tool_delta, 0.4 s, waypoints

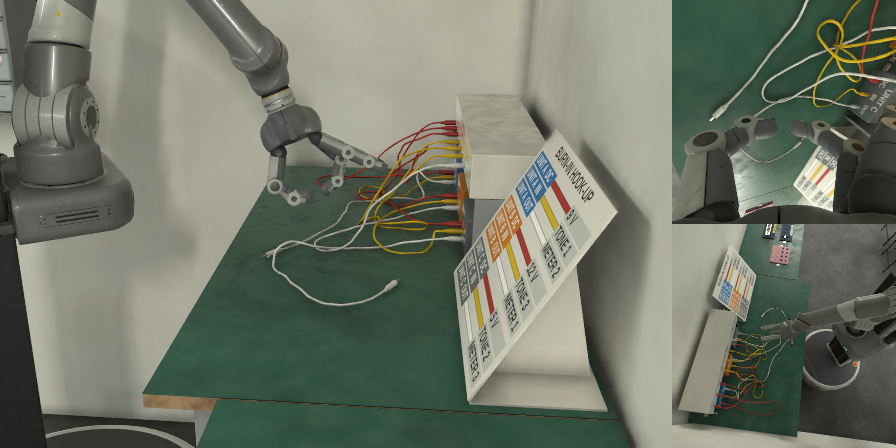R -31 459 1375, 38 92 -12, 92 -36 14, 15, tips 0 -20 158, 30 125 157, 0 18 160, -30 125 157. Base. Camera 560, 0 35 94, 100 0 0

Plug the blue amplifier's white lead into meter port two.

R491450511526473543501t500500500i500500500m500501500r500500500 B500500500
